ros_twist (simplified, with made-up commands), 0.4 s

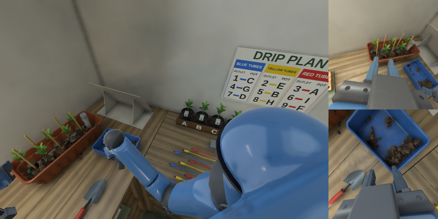R 538 -99 137, 32 1 -95, -4 -100 -2, 46. L 555 220 375, 85 1 -53, 0 -100 -1, 26. Base. Camera 95 -52 804, 57 -46 -68, -62 -78 0

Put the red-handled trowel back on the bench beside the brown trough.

right_twist: {linear: {x: -0.012, y: 0.063, z: 0.015}, angular: {x: 0.00, y: -0.05, z: 0.71}}
right_gripper: {position: 0.046}
left_twist: {linear: {x: 0.000, y: 0.000, z: 0.000}, angular: {x: 0.00, y: 0.00, z: 0.00}}
left_gripper: {position: 0.026}
cmd_vel: {linear: {x: 0.000, y: 0.000}, angular: {z: 0.000}}
